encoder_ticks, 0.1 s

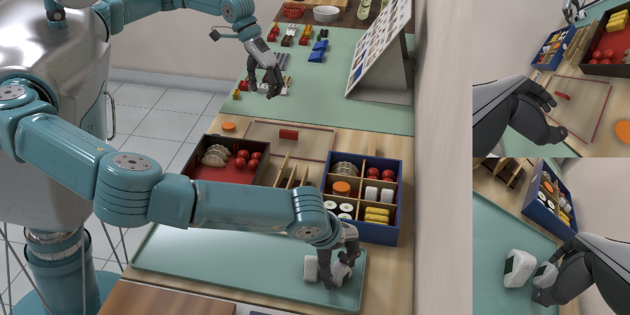R joints 102 42 -108 59 121 -40 -52, 690 -308 824, 14 -11 -98, 63 78 0, 38, tips 15 10 125, 15 83 126, 7 44 74. L joints 97 68 -81 112 86 -57 5, 529 259 911, 0 0 -100, -77 64 0, 40, tips 15 -20 124, 21 -74 125, 4 -74 125. Torso joints 203. Base. Camera 550 -1079 1590, -6 83 -55, 100 6 -1
3213,2525,821,2714,3427,1589,1462,38,15,10,125,15,83,126,7,44,74,3150,2822,1122,3322,3032,1403,2100,40,15,-20,124,21,-74,125,4,-74,125,203,0,0,2048

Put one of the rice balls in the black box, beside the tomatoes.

3210,2524,822,2712,3427,1590,1460,37,15,13,125,15,81,126,6,43,74,3150,2822,1122,3322,3032,1403,2100,40,15,-19,124,21,-74,125,4,-74,125,203,0,0,2048
